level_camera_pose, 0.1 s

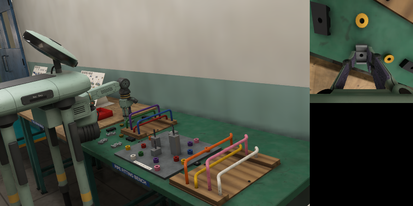R -257 636 1971, 0 100 0, -46 0 -89, 27. Base. Camera 652, -4 27 96, 99 13 0
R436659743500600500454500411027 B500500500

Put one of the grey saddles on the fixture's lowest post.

R436657743500600500454500411000
